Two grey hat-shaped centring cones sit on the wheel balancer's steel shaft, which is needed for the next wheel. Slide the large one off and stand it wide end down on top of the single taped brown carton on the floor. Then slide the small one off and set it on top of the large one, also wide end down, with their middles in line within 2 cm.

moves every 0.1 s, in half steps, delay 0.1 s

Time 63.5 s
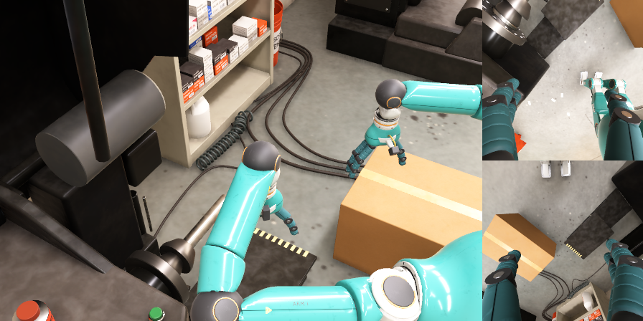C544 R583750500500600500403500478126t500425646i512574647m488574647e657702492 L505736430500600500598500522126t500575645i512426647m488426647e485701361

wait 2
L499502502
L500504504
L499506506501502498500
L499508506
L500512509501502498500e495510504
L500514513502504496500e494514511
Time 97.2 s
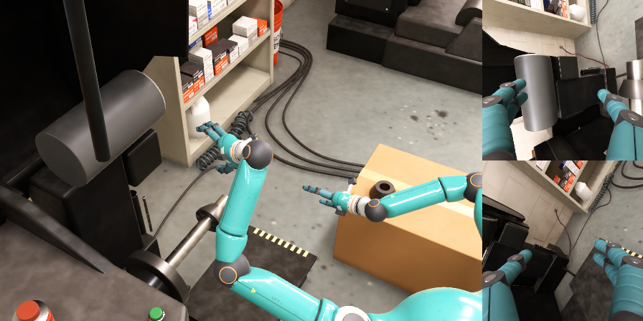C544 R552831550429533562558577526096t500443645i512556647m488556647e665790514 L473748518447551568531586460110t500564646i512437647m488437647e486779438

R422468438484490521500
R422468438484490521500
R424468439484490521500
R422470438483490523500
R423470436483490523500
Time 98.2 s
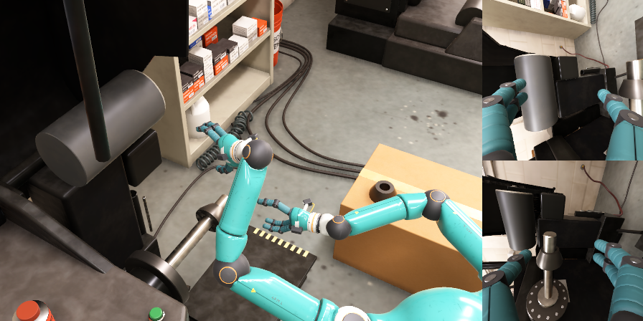C544 R508814514409515539518598505096t500443645i512556647m488556647e633802507 L473748518447551568531586460110t500564646i512437647m488437647e486779438

R451482456490494515500
R468488471494496511500
R484494487497498505500
hold
R500500500
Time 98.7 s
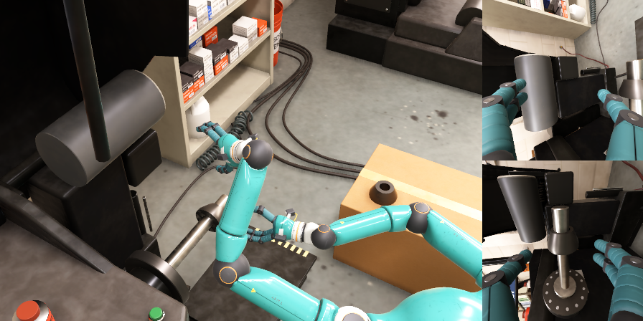C544 R495809504406507534506600496096t500443645i512556647m488556647e623807501 L473748518447551568531586460110t500564646i512437647m488437647e486779438

hold
R497500501t500504500i500496500m500496500
R483502507t500506501
R467504512t500503500i500497500
R453504516t500505501i500496501m500495501
R445504518t500512500i500490500m500490500
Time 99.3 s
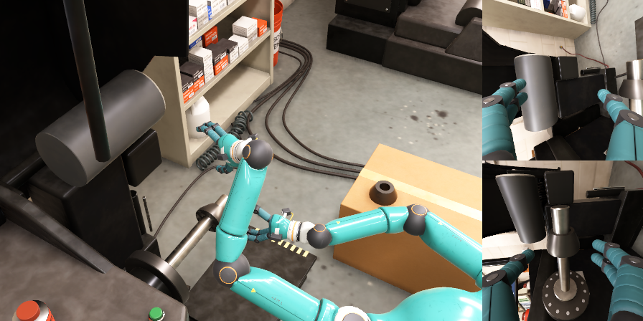C544 R490810506406507534506600496088t500447645i512553647m488553647e617807497 L473748518447551568531586460110t500564646i512437647m488437647e486779438

R442504519t500499500i500498500m500498500
R444504520t500503500i500495500m500495500
R455504517t500498500i500497500
R464504513t500502500m500497500
R469504511t500503500
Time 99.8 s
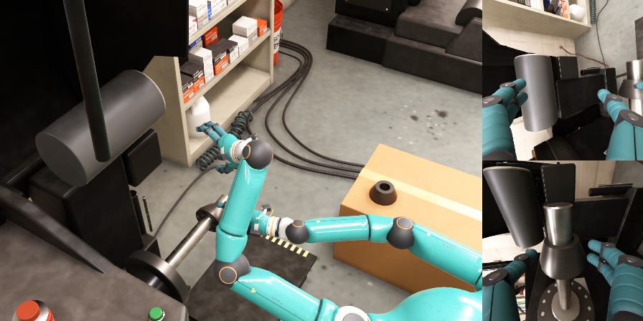C544 R476811511406507534506600496076t500452646i512545647m488545647e604806483 L473748518447551568531586460110t500564646i512437647m488437647e486779438

R476502507t500506500i500495500m500495500
R488500505500500500500t500501500i500499500m500499500
R497500501t500504500i500496500m500496500
Rt500499500i500502500m500502500
Rt500503500i500496500m500496500
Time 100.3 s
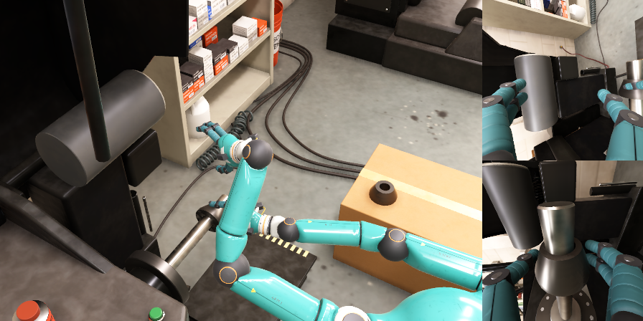C544 R472811512406507534506600496069t500456646i512542647m488542647e600806476 L473748518447551568531586460110t500564646i512437647m488437647e486779438

Rt500500499i500495500m500495500
Ri500495500m500495500
Rt500499500i500495500m500495500
Rt500505500i500497499m500497499
Rt500515498i500490498m500490498
Rt500524496i500483497m500483497
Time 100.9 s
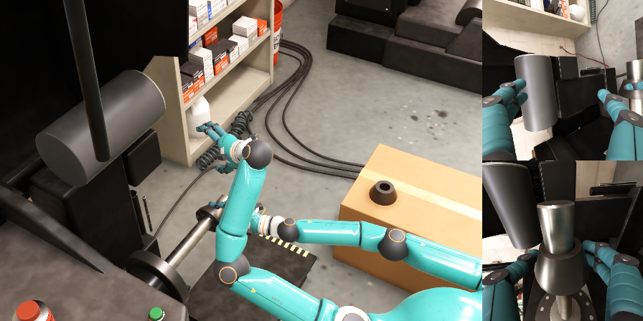C544 R472811512406507534506600496064t500457645i512538647m488538647e600806476 L473748518447551568531586460110t500564646i512437647m488437647e486779438

Rt500525495i500481497m500481497
Rt500526494i500479496m500479496
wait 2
R513498518
R525496538
R541494564
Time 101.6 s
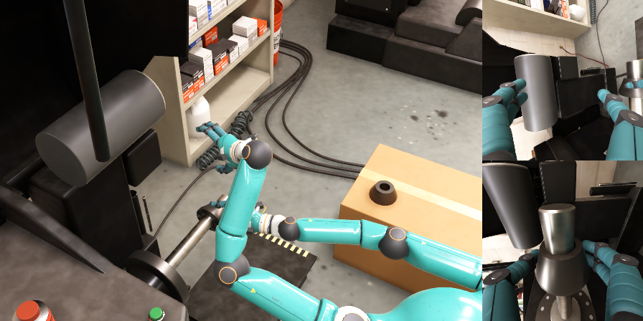C544 R474811516406507533506600497060t500460645i512537647m488537646e602805479 L473748518447551568531586460110t500564646i512437647m488437647e486779438

R547492574
R550494581
R548494575
R547496570500500500500
R549498565502502496500
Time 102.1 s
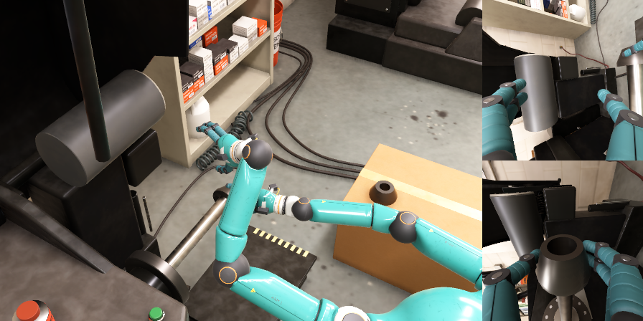C544 R485811534406507534506600497060t500461645i512538647m488538647e610804490 L473748518447551568531586460110t500564646i512437647m488437647e486779438

R565506553508504489500
R580512545514508482500t500522496i500476495m500476495
R591520542517510480500
R592522540518510478500
R591522542517510477500
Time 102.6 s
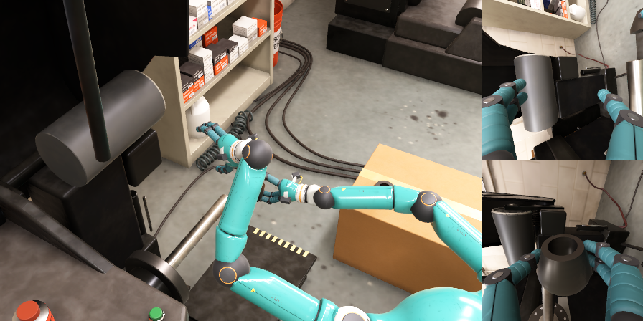C544 R506816548410516541521598507060t500462645i512539647m488539647e628798504 L472748518447551568531586460110t500564646i512437647m488437647e486779438

R591520542517510477500
R591520542519510476500
R591518542519512476500
R589520541518512478500e556470509
R589520541518510478500e557476508
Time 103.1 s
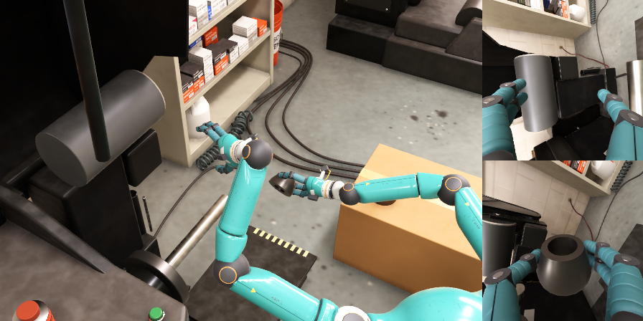C544 R534825561421528555545587521060t500462645i512539647m488539647e650787512 L473748518447551568531586460110t500564646i512437647m488437647e486779438

R591520542518510475500e554478506
R589520541518510475500e546476502
R590522539518510478500e546476499
R589522541518512478500e541482499
R589522541517512477500e540492501
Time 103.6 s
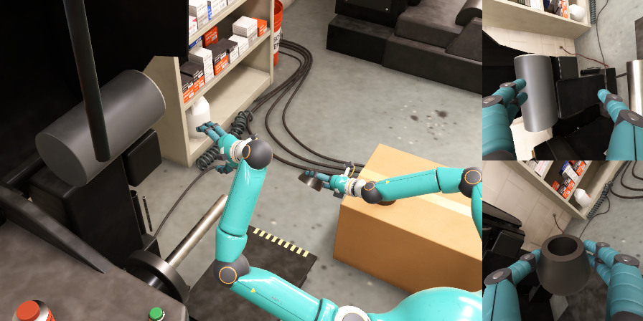C544 R560832573434534567566569529060t500462645i512539647m488539647e663781512 L473748518447551568531586460110t500564646i512437647m488437647e486779438

R589522541518510478500e553506503
R592522540518510478500e548508503
R590524539517510477500e545508501
R589524541519510476500e549518501
R591524542519512476500e547520500
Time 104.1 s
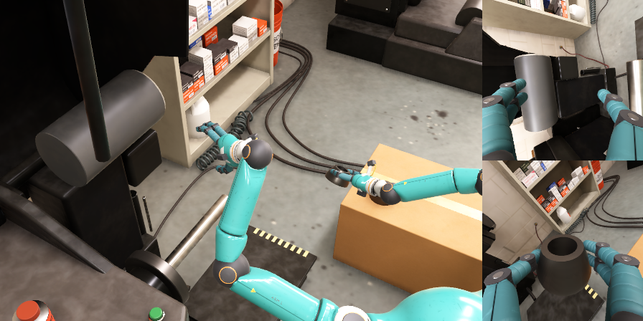C544 R583839583448535578581550532060t500461645i512538647m488539647e674783513 L473748518447551568531586460110t500564646i512437647m488437647e486779438

R589524541518512478500e539514498
R589522538518510478500
R592526540517510477500
R589526541517510477500
R586526539518512478500
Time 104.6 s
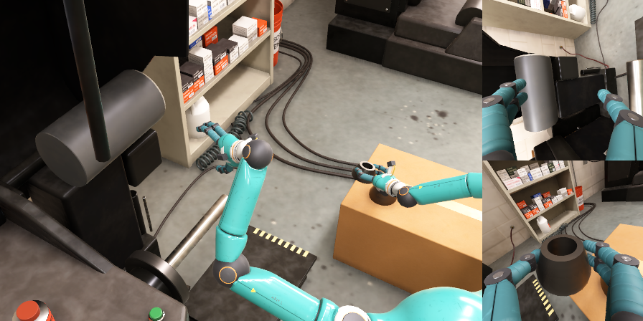C544 R609847595463530588592524530060t500461645i512538647m488538647e685788513 L473748518447551568531586460110t500564646i512437647m488437647e486779438

R581530536517510480500
R572538531514508482500
R562544528513508484500
R546552520510506490500e507550504
R530556511506504492500e503552504
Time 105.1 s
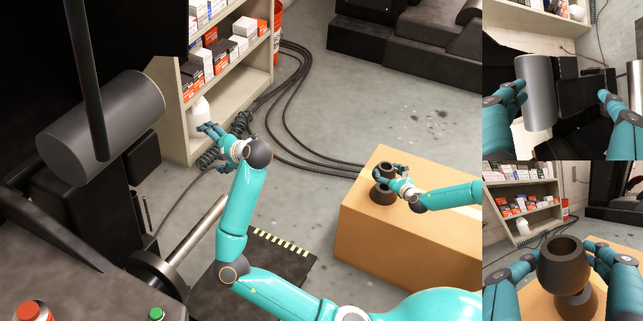C544 R629858604475523594597503524060t500461645i512538647m488538647e689796513 L473748518447551568531586460110t500564646i512437647m488437647e486779438

R518548505
R504532502
R500516500
hold
hold
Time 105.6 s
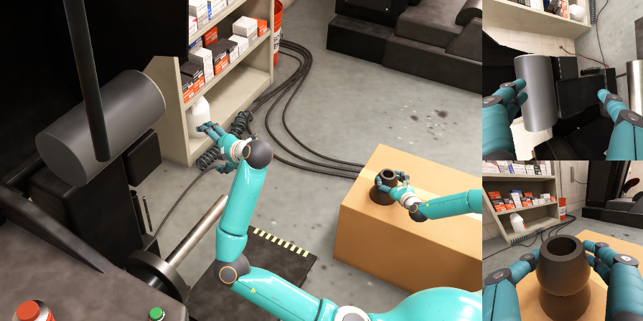C544 R632869605477522595597501523060t500460645i512537647m488538647e688806514 L473748518447551568531586460110t500564646i512437647m488437647e486779438

hold
R498508499498500499500
R496522498496500500500
R496524498
R498516499
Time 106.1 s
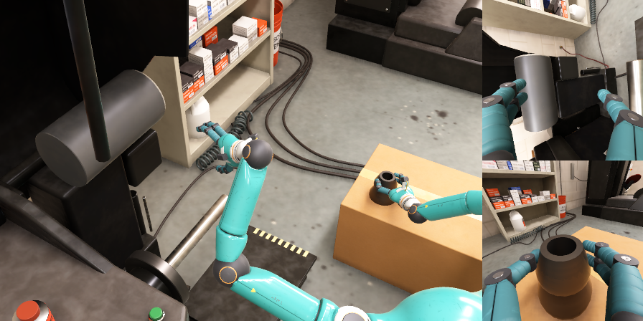C544 R632873605477524594597501523060t500460645i512537647m488538647e687809514 L473748518447551568531586460110t500564646i512437647m488437647e486779438

R501512498500500500500
R501510498
R501510498
hold
hold
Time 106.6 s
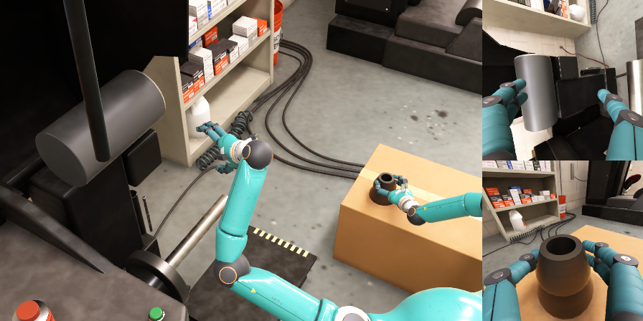C544 R632875605477523595597500523060t500460645i512537647m488537646e686810514 L473748517447551568531586460110t500564646i512437647m488437647e486779438

R500506500t500513498i500489498m500489498
R500504500500500500500t500501500i500500501m500500501
R500502500t500499500i500502500m500502500
R498500499i500501500m500501500
R501490489t500499500i500501500m500501500
R505476478t500497500i500502500m500502500
R509462466t500488500i500513499m500512500
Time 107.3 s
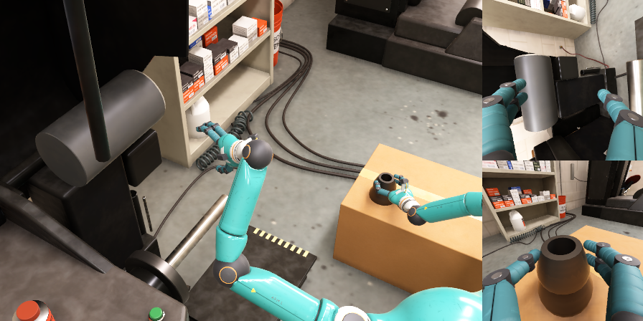C544 R632873604477523595597500523066t500457645i512540647m488540647e687809514 L473748518447551568531586460110t500564646i512437647m488437647e486779438

R511454458t500483500i500519499m500518500
R512450452t500487500
R512448447i500508500
R512448447
R512452452e534462482 Le500498500
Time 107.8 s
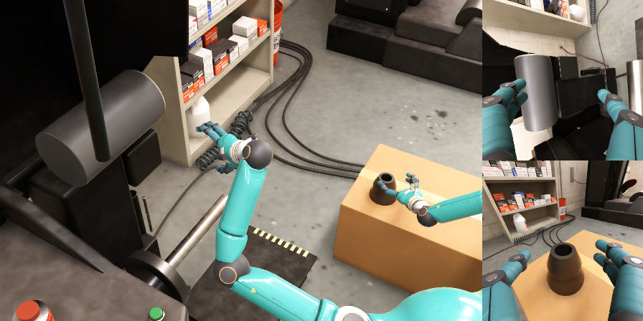C544 R635858590477523595597501523099t500441646i512558647m488558647e700796510 L473748518447551568531586460110t500564646i512437647m488437647e486779438

R511464463e524470485
R506476476
R502490488
hold
hold
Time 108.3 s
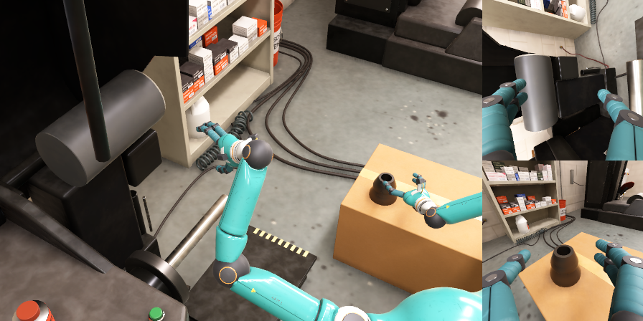C544 R637852583477523595597501523100t500441646i512558647m488558647e704792507 L473748518447551568531586460110t500564646i512437647m488437647e486779438

hold
hold
hold
hold
hold
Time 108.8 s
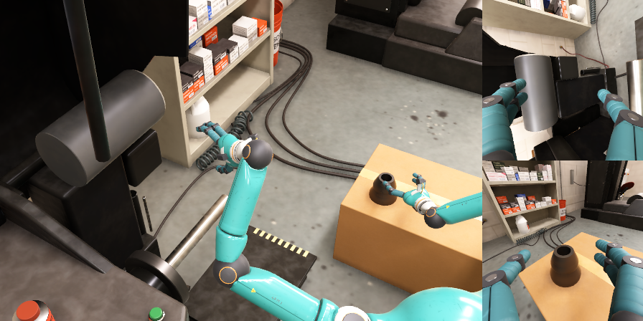C544 R637852583477523595597501523100t500441646i512558647m488558647e704792507 L473748518447551568531586460110t500564646i512437647m488437647e486779438

hold
hold
hold
hold
hold
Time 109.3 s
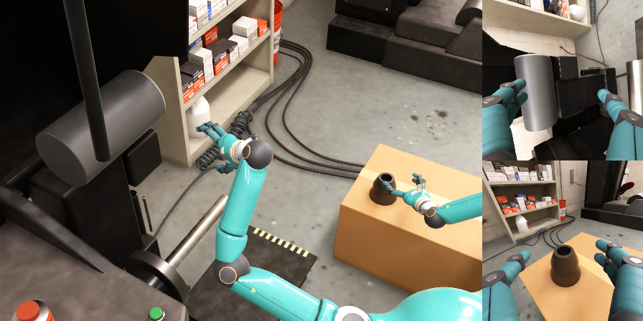C544 R637852583477523595597501523100t500441646i512558647m488558647e704792507 L473748518447551568531586460110t500564646i512437647m488437647e486779438

done
